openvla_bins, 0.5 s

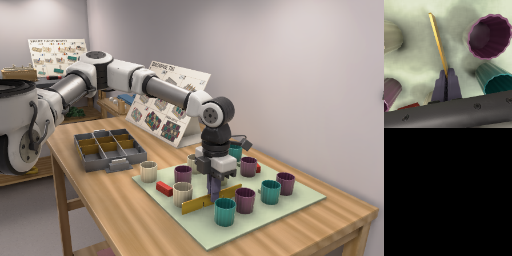R 54 174 843, -2 95 32, 56 28 -78, 3. Base. Camera 467, 3 -95 -32

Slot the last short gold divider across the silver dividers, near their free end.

128 112 122 128 128 128 0 128 128 128
